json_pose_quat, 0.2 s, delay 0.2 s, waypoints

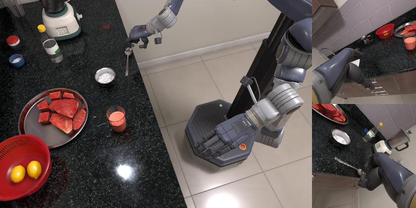R 540 -245 100, 13 -16 -98, 93 -33 18, 12, tips 17 27 106, 18 64 108, 6 43 74, -10 40 66, -21 39 59. L 447 383 266, 34 -6 -94, -92 -22 -32, 96, tips 15 12 123, 21 -106 124, 4 -106 125, -13 -107 122, -28 -104 102. Camera 693 612 954, -15 -51 -85, -96 29 -1
{"right": {"position": [0.540, -0.245, 0.100], "rotation": [0.102, 0.815, 0.570, 0.010], "gripper": 0.012, "thumb": [0.017, 0.027, 0.106], "index": [0.018, 0.064, 0.108], "middle": [0.006, 0.043, 0.074], "ring": [-0.010, 0.040, 0.066], "little": [-0.021, 0.039, 0.059]}, "left": {"position": [0.447, 0.383, 0.266], "rotation": [0.083, -0.767, 0.617, -0.153], "gripper": 0.096, "thumb": [0.015, 0.012, 0.123], "index": [0.021, -0.106, 0.124], "middle": [0.004, -0.106, 0.125], "ring": [-0.013, -0.107, 0.122], "little": [-0.028, -0.104, 0.102]}}

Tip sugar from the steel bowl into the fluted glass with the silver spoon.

{"right": {"position": [0.586, -0.253, 0.034], "rotation": [0.121, 0.829, 0.545, 0.014], "gripper": 0.008, "thumb": [0.017, 0.030, 0.106], "index": [0.018, 0.063, 0.108], "middle": [0.006, 0.044, 0.074], "ring": [-0.010, 0.040, 0.065], "little": [-0.021, 0.039, 0.060]}, "left": {"position": [0.401, 0.479, 0.265], "rotation": [0.140, -0.827, 0.534, -0.108]}}
